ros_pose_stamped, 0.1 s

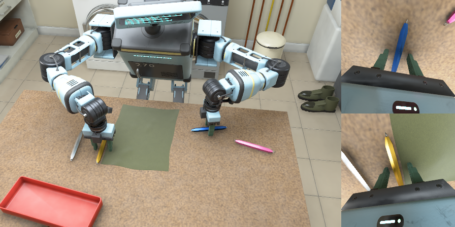R 600 -136 13, 0 0 -100, -2 100 0, 50. L 442 281 15, 0 0 -100, 97 23 0, 50. Base. Camera 1357 225 995, -70 -8 -70, -12 99 1
right_pose: {position: {x: 0.6002, y: -0.1361, z: 0.0133}, orientation: {x: -0.010, y: 1.000, z: -0.001, w: 0.000}}
right_gripper: {position: 0.0495}
left_pose: {position: {x: 0.4417, y: 0.2813, z: 0.0146}, orientation: {x: -0.619, y: -0.786, z: -0.002, w: 0.001}}
left_gripper: {position: 0.0503}
base: {forward: 0.0000, left: 0.0000, turn_left: 0.000}

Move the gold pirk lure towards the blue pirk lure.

right_pose: {position: {x: 0.6002, y: -0.1362, z: 0.0083}, orientation: {x: -0.010, y: 1.000, z: -0.002, w: -0.001}}
right_gripper: {position: 0.0497}
left_pose: {position: {x: 0.4415, y: 0.2812, z: 0.0098}, orientation: {x: -0.619, y: -0.786, z: -0.002, w: 0.001}}
base: {forward: 0.0000, left: 0.0001, turn_left: 0.000}
